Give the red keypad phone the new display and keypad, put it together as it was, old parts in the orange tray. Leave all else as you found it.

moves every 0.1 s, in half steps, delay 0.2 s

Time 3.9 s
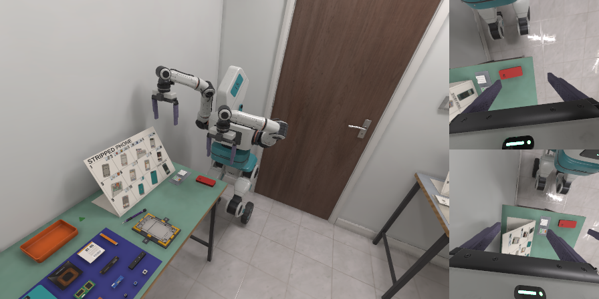C531 R429627526500600500590500456128e483588570 L510657483500600500590500456128e582610490

hold
R500496500 L500496500
R500486500e500486500 L500486500e500486500
R500474500e502470501 L500472500e500470500
R500462500e500460500 L500462500e500460500
R500452500e497460498 L500452500e499458502
R500450500e494460499 L500448500e496458502
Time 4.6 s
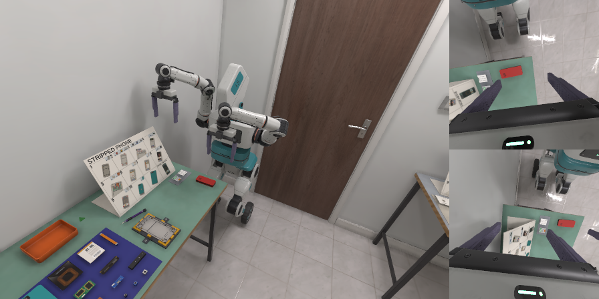C531 R429621526500600500590500456128e483583570 L510651483500600500590500456128e582604490

R500456500e497460501 L499456502e499460502
R500460500e500460500 L500462500e500460500
R500460500e500460500 L500462500e500460500
R500460500e500460500 L500460500e500460500
R500462500e500460500 L500462500e500460500
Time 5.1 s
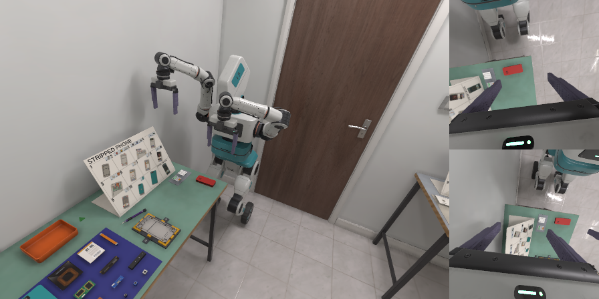C531 R429609526500600500590500456128e482571570 L510639483500600500590500456128e582592491

R500464500e503460499 L500462500e501462498
R500460500e500460500 L500460500e500460500
R500460500e500460500 L500460500e500460500
R500462500e500460500 L500462500e500460500
R500464500e503460499 L500466500e501462498
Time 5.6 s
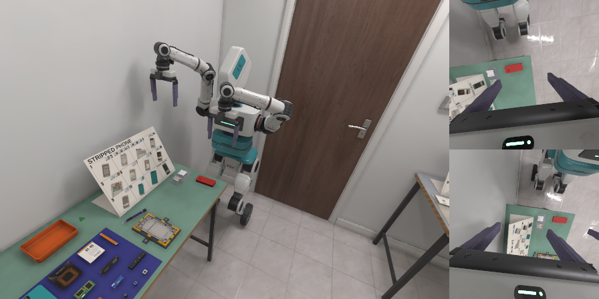C531 R429598526500600500590500456128e482560570 L510627483500600500590500456128e581581491

R500472500e506460501 L500472500e504464498
R500486500e504476500 L500486500e504478498
hold
hold
hold
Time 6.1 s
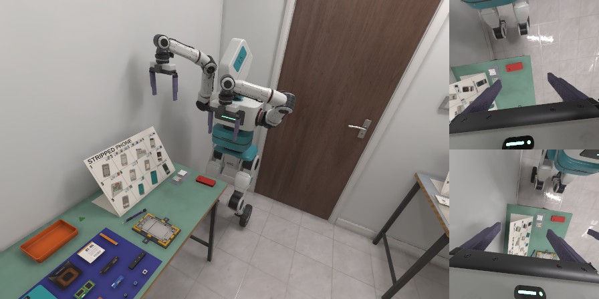C531 R429592526500600500590500456128e483553570 L510622483500600500590500456128e582574490

hold
L500498500
hold
Re491490516
Re485486526
hold
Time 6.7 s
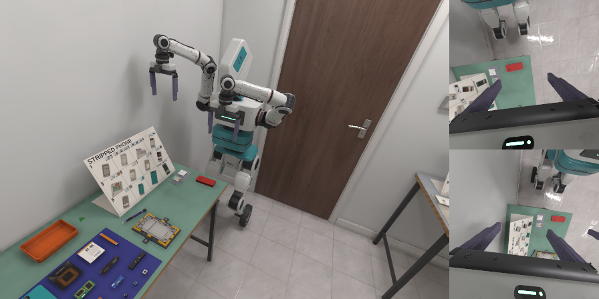C531 R429592526500600500590500456128e482552571 L510622483500600500590500456128e582574490

hold
hold
hold
B500500504
B500500511
B501500518
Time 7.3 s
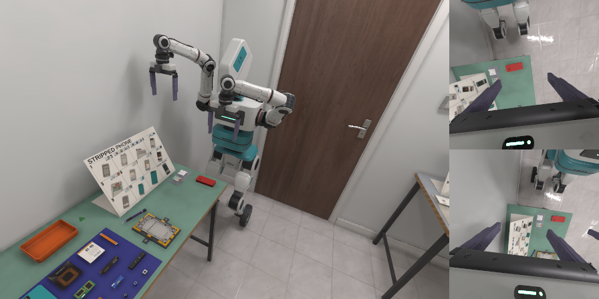C531 R429592526500600500590500456128e481551573 L510622483500600500590500456128e582574490

B501500524
R501500498 B501500530
L502500501 B501500536
B501500542
B501500547
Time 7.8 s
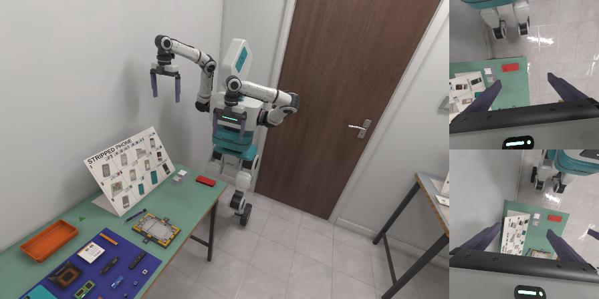C531 R435592516500600500593500464128e483551567 L519622480500600500593500464128e592574495

B501500552
B502500558
R501500498 L503500499 B502500563
B502500566
B502500569
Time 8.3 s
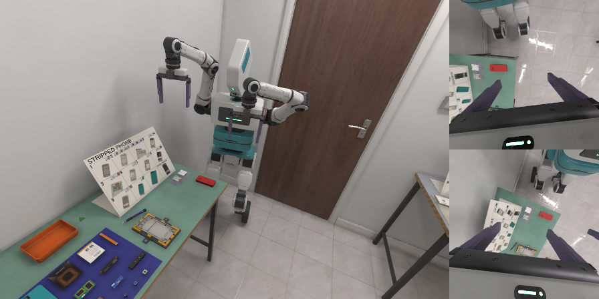C531 R452592496500600500599500484128e489551555 L542622478500600500599500484128e611574508

B502500573
B502501576
B502501579
B502500580
B502500581
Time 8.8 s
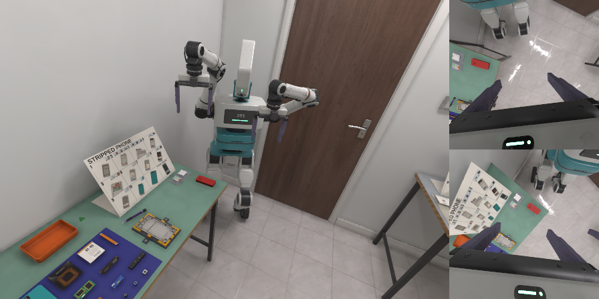C531 R481592475500600500599500512128e500551542 L573622483500600500599500512128e631574532

B502500582
B502500583
R502498501 B502500582
B502500581
R500500500 B502500580
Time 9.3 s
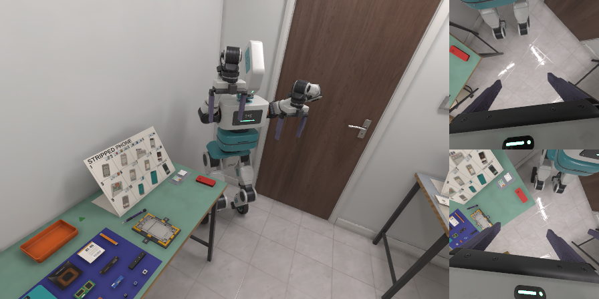C531 R520592462500600500591500542128e517551531 L604622499500600500591500543128e644574563

B502500578
B502500575
B502500572
B502500570
B502500566
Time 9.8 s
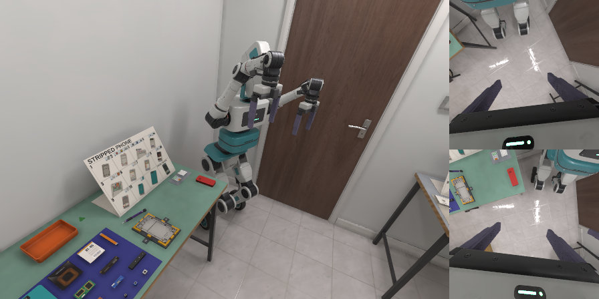C531 R558592462500600500574500568128e534551527 L628622522500600500574500568128e646574595

B502500561
R498500499 B502500556
B502500552
B501500547
B501501541
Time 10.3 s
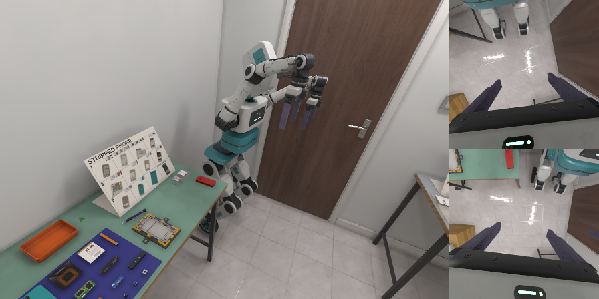C531 R588592470500600500555500583128e549551527 L641622545500600500555500583128e642574619

L498498499 B501501535
B501500529
R498500499 L499500497 B500499523
B500500516
R497500498 B500500509
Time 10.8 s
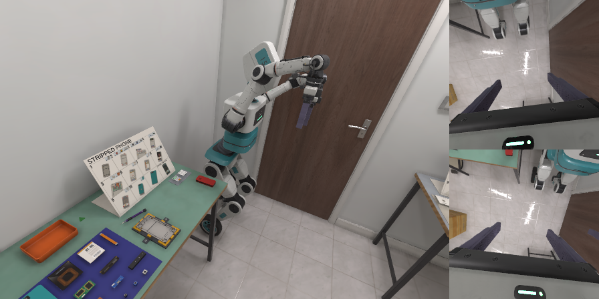C531 R604592478500600500543500590128e556551529 L646622560500600500543500590128e637574632

B501500503
B504500497
B509500490
B515500484
B521500478
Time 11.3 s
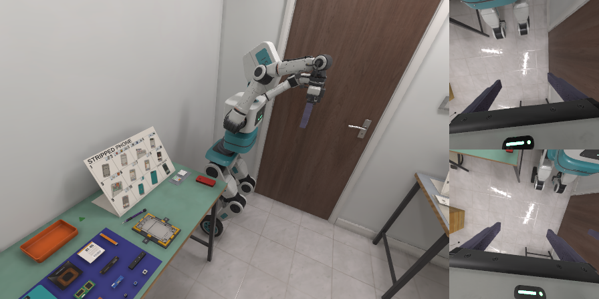C531 R606592478500600500541500591128e558551528 L647621561500600500541500591128e638574631

B526499471
L501500498 B532499465
L500500496 B537499460
B542498455
B546497449
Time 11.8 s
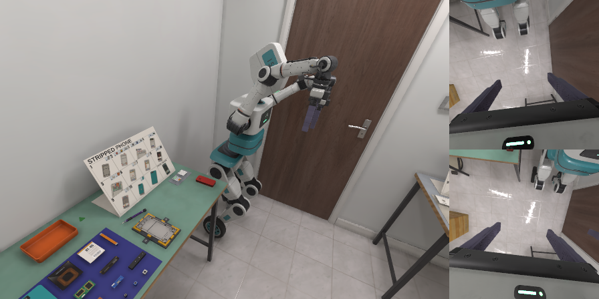C531 R607592465500600500551500586128e565551519 L656621542500600500551500586128e657574612

R499500497 B550497444
B554497440
R498500499 B558497437
B562497433
B564496429
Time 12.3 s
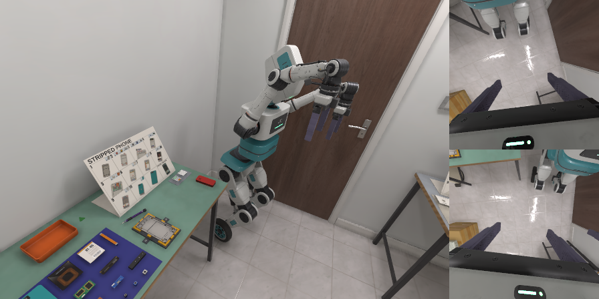C531 R604592439500600500568500573128e575551500 L669621504500600500568500573128e685574570

B566495427
L497500498 B568495425
B570495423
B571495422
B572495422
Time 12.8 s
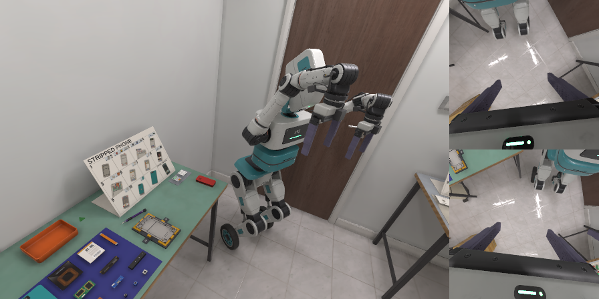C531 R592592407500600500586500551128e581551473 L673622451500600500586500551128e707574509

B571495422
B570495422
B570495423
B569495425
B567496427
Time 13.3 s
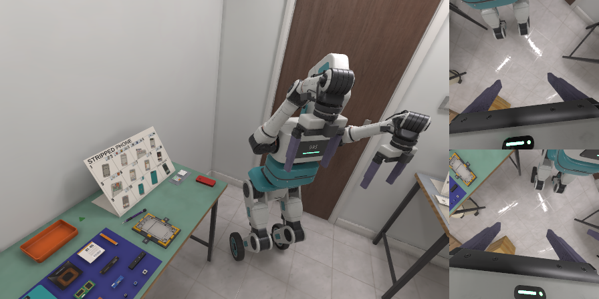C531 R570592377500600500597500523128e580551444 L660622395500600500597500523128e710574440

B564496430
B561496433
B558496436
B554497440
B550498445
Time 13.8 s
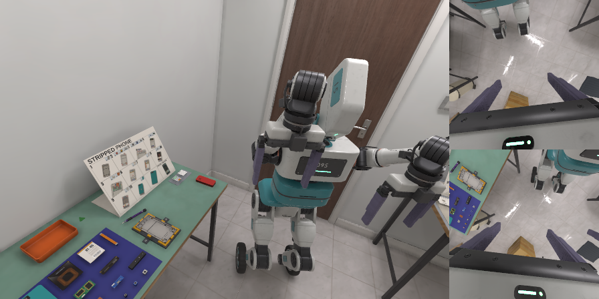C531 R543592357500600500600500495128e571551419 L634622350500600500600500496128e695574381

B546498449
L502500501 B542498454
R500500500 B537499460
B532499465
B526499471
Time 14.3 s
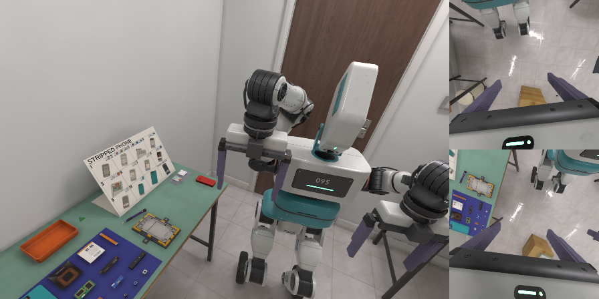C531 R520592348500600500597500476128e560551404 L608622322500600500597500476128e675574342

B521500477
L502498501 B515500484
R503500499 B509500490
hold
hold
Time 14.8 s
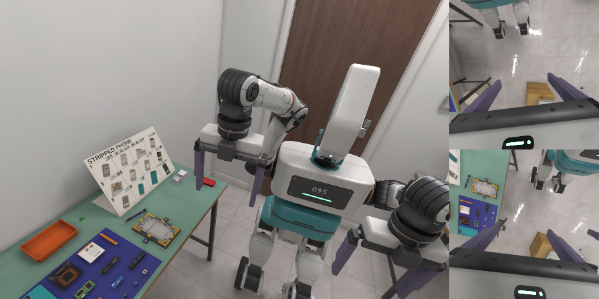C531 R509592345500600500594500467128e555551398 L595622311500600500594500467128e665574328

hold
hold
hold
hold
L502500501
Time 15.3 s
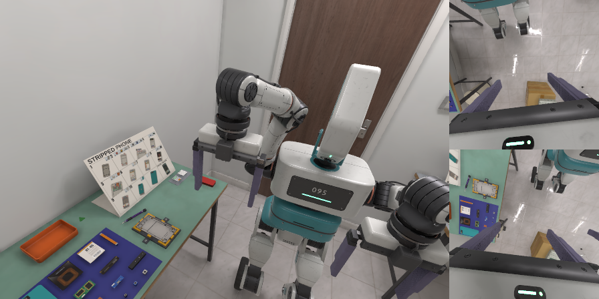C531 R509592345500600500594500467128e555551398 L595622312500600500594500467128e665574328

hold
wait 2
B500500498
B501500494
B502500488
B503500481
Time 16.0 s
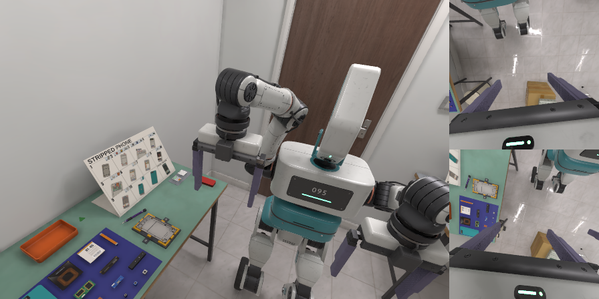C531 R509592346500600500594500466128e555551398 L594622312500600500594500466128e665574327

B504500474
R499500502 B505500467
L497500501 B505500461
B506500456
B507499450
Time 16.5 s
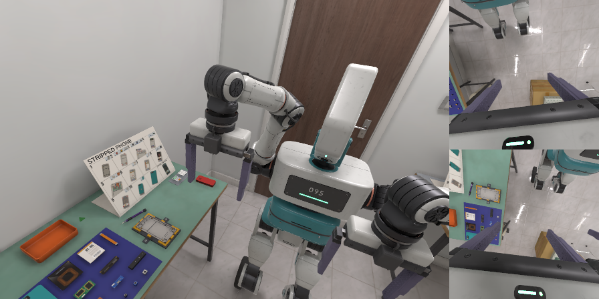C531 R501592354500600500590500457128e552551402 L583622311500600500590500457128e653574319

B508499445
B509500440
R499500502 B510500436
B510499432
B510499428
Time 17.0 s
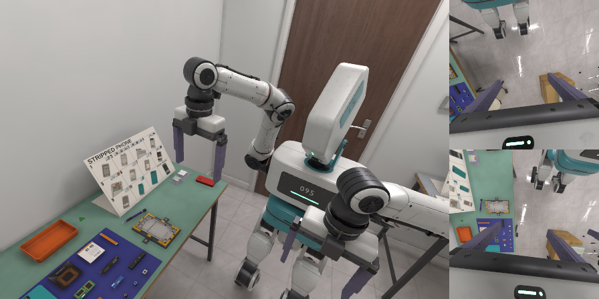C531 R487592374500600500579500439128e547551411 L558622316500600500579500439128e627574308

B511499425
B511499423
R500500500 L498500499 B511499421
B512499419
B512499418
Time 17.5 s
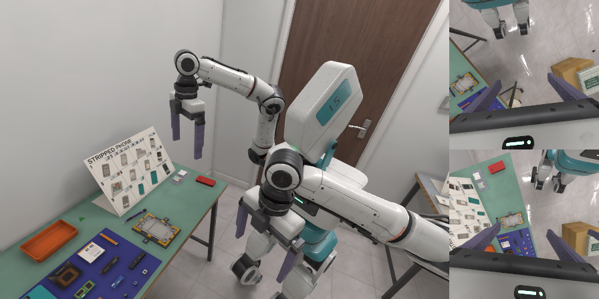C531 R476592405500600500559500419128e544551424 L527622329500600500559500419128e591574302

B512499418
B512500418
B512500419
B511499420
B511499422
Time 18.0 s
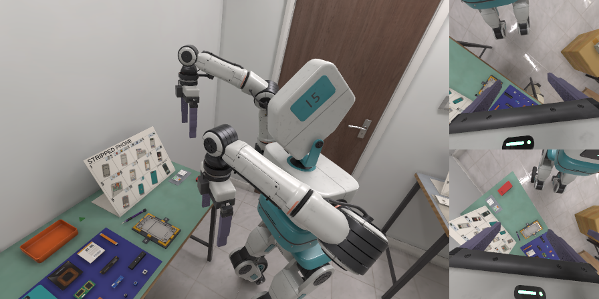C531 R475592442500600500530500405128e545551438 L499622353500600500530500405128e551574308

B511499424
B511499427
B510499430
B509499434
B509500438
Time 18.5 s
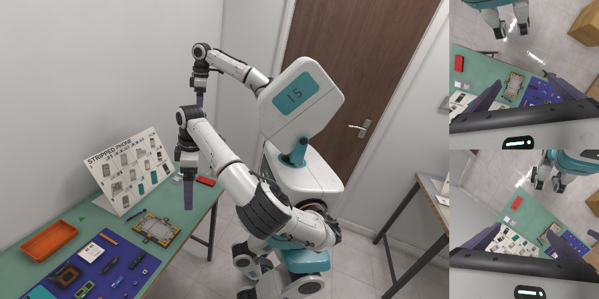C531 R484592475500600500501500400128e550551450 L481622383500600500501500400128e518574324

B509500443
B508500448
B506499453
R500500500 L503500499 B505500459
B505500465
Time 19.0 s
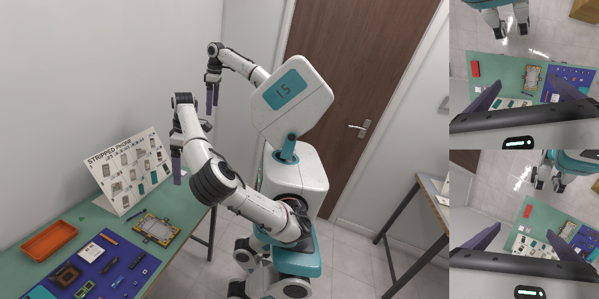C531 R497592497500600500478500402128e556551458 L474622408500600500478500402128e497574342

L499500497 B505500471
R498500499 B504500478
B502500484
R499500497 L499500497 B501500491
R499500497
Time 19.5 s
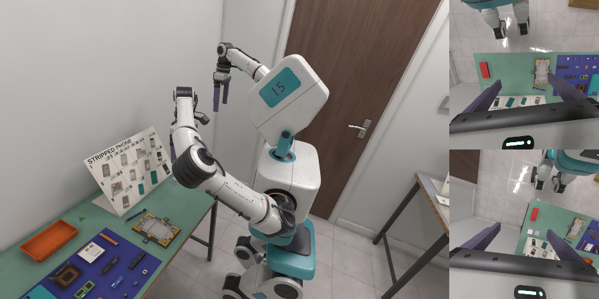C531 R506592508500600500467500406128e559551461 L473622422500600500467500406128e489574351

hold
hold
hold
hold
hold
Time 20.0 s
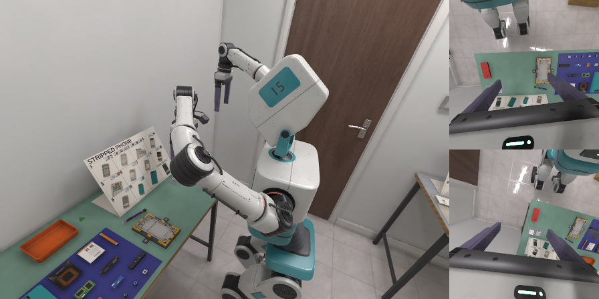C531 R507592508500600500466500406128e559551461 L473622422500600500466500406128e488574352

R501502503
R502502505
R503504506498500499500
R504506509
R505506512499498497500e488506500
R506508515e484508500
R506510517499498497500e487506502
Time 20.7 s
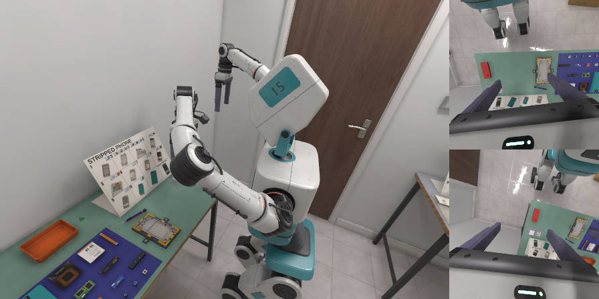C531 R507593510501600499466499406128e558552462 L473622422500600500466500406128e488574352

R509510521e487506506
R511512522499498497500e485506506
R512514523498498495500e483508506
R513514526e482508508
R514514528499498497500e482510508
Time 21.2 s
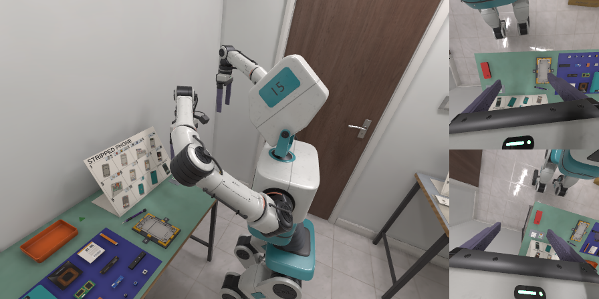C531 R510596515503600498468499405128e554553464 L473622422500600500466500406128e488574352

R515514529500496496500e480512507
R520514530500496496500e477512508
R520514530500496496500e477514508
R522514531500496496500e476514510
R523512532500496496500e473516510
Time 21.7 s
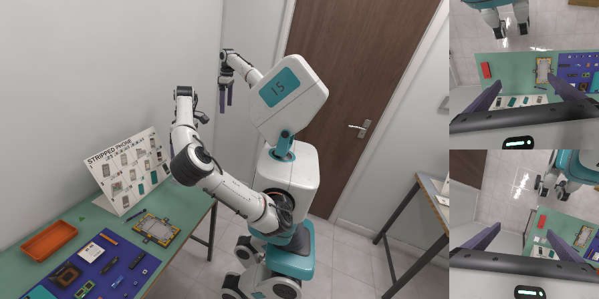C531 R514600523507600497471499404128e548557466 L473622422500600500466500406128e488574352

R525512533500496496500e473518510
R527512534501494494500e473520510
R528510532503494495500e472522509
R528506532504494493500e472524509
R529504530504492493500e472524509
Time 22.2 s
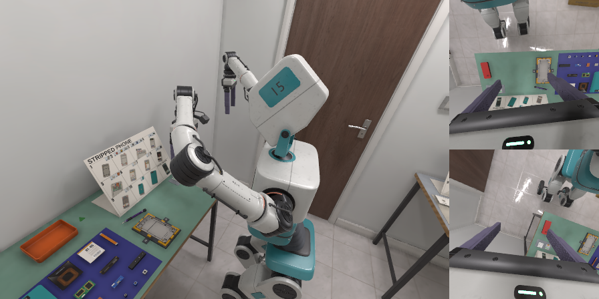C531 R521603532512599498476501403128e541562469 L473622422500600500466500406128e488574352

R531504531506490494500e470526508
R532502529507490492500e470530508
R529496526507490492500e470532508
R528494523508488491500e470534508
R529490521509486489500e471536507
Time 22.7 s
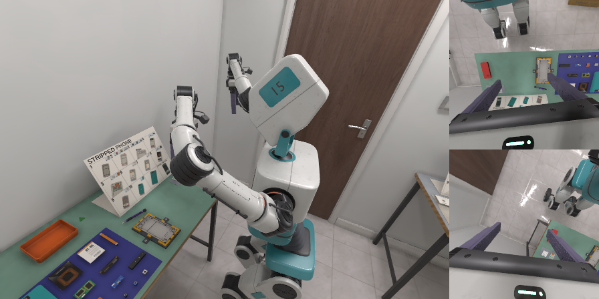C531 R530604541518598504484506401128e533569472 L473622422500600500466500406128e488574352

R526486519510484490500e471538507
R523484516511482488500e471538507
R523482513511482485500e471542507
R519478511512480484500e473544508
R517476507514480480500e473548508
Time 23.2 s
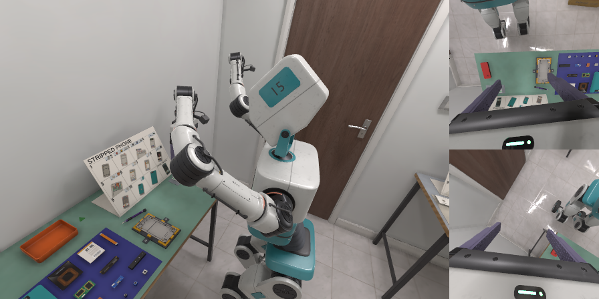C531 R537600546526595516501516401128e525580474 L473622422500600500466500406128e488574352

R514472503514484476500e474552506
R513470501515488469500e473556510
R515470497516494463500e474566513
R513470489520504456500e474576513
R509468480523512451500e478584515
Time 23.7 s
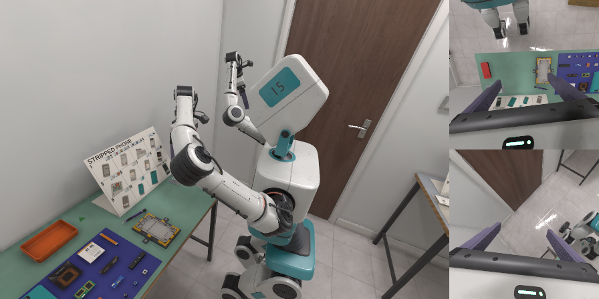C531 R541593547544583534521527406128e518595476 L473622422500600500466500406128e488574352

R503466470528518447500e481590517
R492466461533524443500e488600521
R476468449538526441500e495604520 Le499500502
R461474439542524441500e503606515
R451480433546520443500e511604520
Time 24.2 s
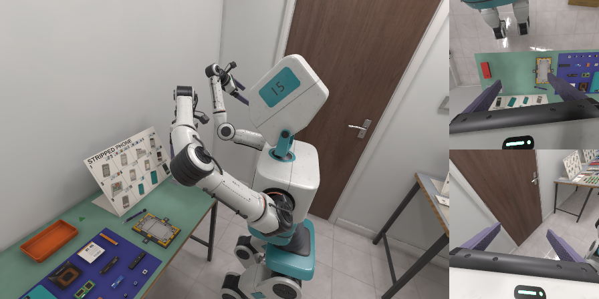C531 R541583539582541541525540412128e514621480 L473622422500600500466500406128e488574352

R447484435547514449500e521598523
R455482449550504457500e524582534
R474468474548492468500e529562553
R495442504546478480500e532534573
R514412528545466486500e534504590
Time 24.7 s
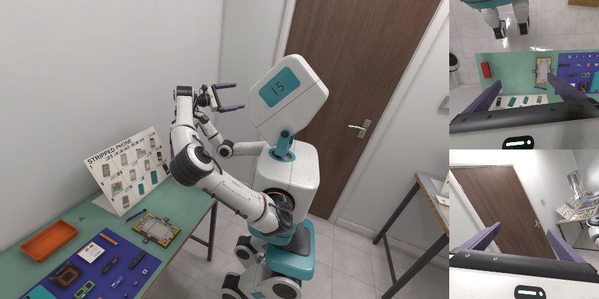C531 R528578523591480536541562433128e519646489 L472622422500600500466500406128e488574352

R520388534544458488500e539484598
R511378525544452483500e542470597
R497378505543452476500e547466591
R479382484546452468500e553464585
R462394462548452460500e563462584
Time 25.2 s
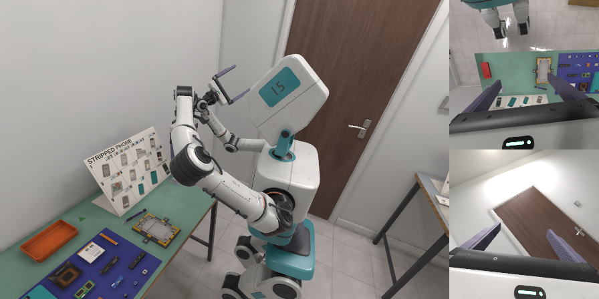C531 R530550529568448551567572484128e530642514 L473622422500600500466500406128e488574352

R441416441547454453500e569462578
R421442425545456445500e576460573
R401474414546456439500e581464564
R385506407545452433500e587468558
R371538406541444431500e584468547
